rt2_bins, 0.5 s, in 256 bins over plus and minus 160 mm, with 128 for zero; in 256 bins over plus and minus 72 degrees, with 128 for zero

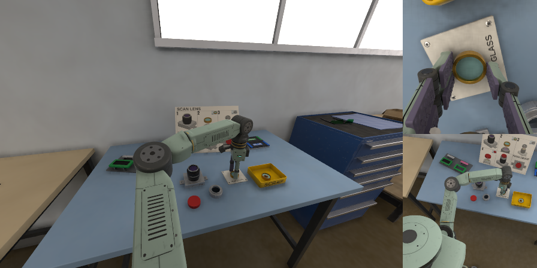R 735 -238 32, 0 0 -100, -98 21 0, 40. Base. Camera 247 -12 475, 90 -11 -42, -13 -99 0

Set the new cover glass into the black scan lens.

0 128 157 186 123 128 149 191 128 128 128
